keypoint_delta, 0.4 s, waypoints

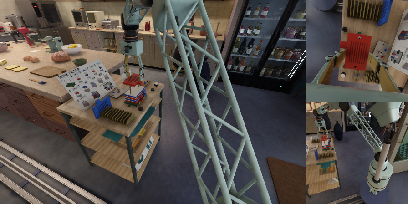R -134 417 867, 0 100 0, -92 0 39, 93. Base. Head -16 37. Camera 1465, 0 60 80, 100 0 0

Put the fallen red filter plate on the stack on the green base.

R502522507486500495507501487 B500500500 E501500
